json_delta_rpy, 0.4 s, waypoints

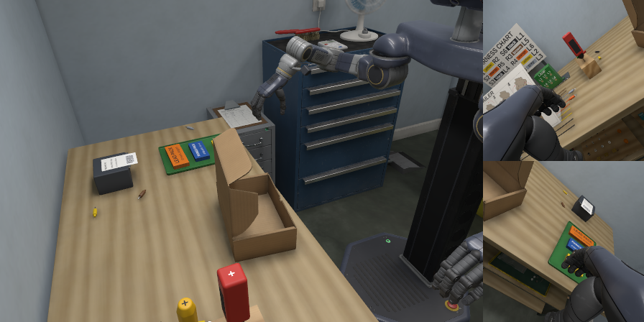R 451 -330 952, 0 0 -100, 100 0 0, 75, tips 15 2 124, 21 92 125, 4 92 125, -12 92 122, -27 94 107. L 432 449 952, 34 0 -94, -94 0 -34, 75, tips 15 -2 124, 21 -92 125, 4 -92 125, -12 -93 122, -27 -94 108. Base. Camera 894 701 1480, -25 -80 -54, -94 33 -6

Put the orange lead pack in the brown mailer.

{"right": {"position": {"x": 0.1, "y": -0.2, "z": -0.1}, "thumb": {"thumb_x": 0.1, "thumb_y": 0.1, "thumb_z": 0.0}, "index": {"index_x": 0.0, "index_y": 0.1, "index_z": 0.0}, "middle": {"middle_x": 0.1, "middle_y": -0.1, "middle_z": 0.0}, "ring": {"ring_x": 0.0, "ring_y": 0.2, "ring_z": 0.0}, "little": {"little_x": 0.0, "little_y": 0.1, "little_z": -0.1}}, "left": {"position": {"x": 0.3, "y": -0.2, "z": 0.3}, "grip": 0.77, "thumb": {"thumb_x": 0.1, "thumb_y": 0.3, "thumb_z": 0.0}, "index": {"index_x": 0.0, "index_y": 0.2, "index_z": -0.1}, "middle": {"middle_x": 0.0, "middle_y": 0.1, "middle_z": 0.0}, "ring": {"ring_x": 0.0, "ring_y": 0.5, "ring_z": 0.0}, "little": {"little_x": 0.0, "little_y": 0.0, "little_z": 0.2}}, "base": {"forward": 48.0, "left": -45.9, "turn_left": 0.1}}
